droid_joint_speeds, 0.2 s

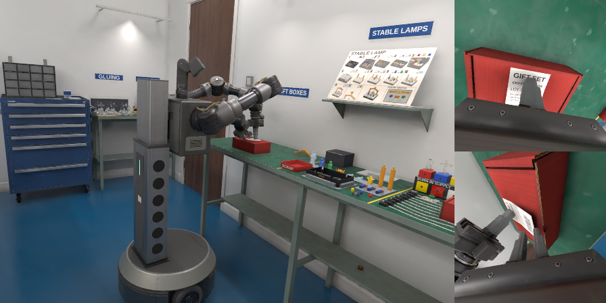R joints 120 10 -114 132 -54 -44 105, 508 2 98, 69 43 -58, -64 -2 -77, 14. L joints 117 -3 -122 67 -59 39 -12, 608 12 80, 1 -14 -99, 4 -99 14, 0. Torso joints 552. Base. Camera -676 -1403 418, 58 78 -23, 81 -58 7

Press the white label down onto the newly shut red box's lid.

[0.11, 0.20, 0.06, 0.17, 0.00, 0.18, -0.01, 0.87, 0.11, 0.04, 0.09, 0.14, -0.06, -0.01, 0.07, 1.00, 0.000, 0.000, 0.000, 0.00]
